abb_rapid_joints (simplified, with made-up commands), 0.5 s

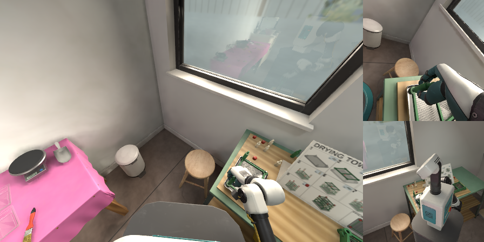R joints -26 15 132 17 -68 -6, 302 -241 100, 0 0 -100, 96 27 0, 11, tips 15 32 124, 23 59 125, 6 58 126, -10 42 56, -22 42 51. Torso joints 458. Base. Head 4 46. Camera 68 2 762, 70 5 -72, 7 -100 0
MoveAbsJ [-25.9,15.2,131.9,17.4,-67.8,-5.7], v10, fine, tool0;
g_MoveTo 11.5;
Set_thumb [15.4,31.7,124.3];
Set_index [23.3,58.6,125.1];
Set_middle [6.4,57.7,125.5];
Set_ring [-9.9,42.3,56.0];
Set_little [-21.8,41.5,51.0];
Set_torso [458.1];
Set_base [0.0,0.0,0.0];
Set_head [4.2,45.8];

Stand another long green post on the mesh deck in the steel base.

MoveAbsJ [-26.1,15.2,131.9,17.6,-68.0,-5.9], v10, fine, tool0;
g_MoveTo 0.0;
Set_thumb [16.3,49.3,118.5];
Set_index [21.8,50.4,122.3];
Set_middle [5.7,47.9,120.7];
Set_ring [-10.1,42.5,55.9];
Set_little [-21.4,41.6,50.9];
Set_base [0.0,-0.1,0.0];
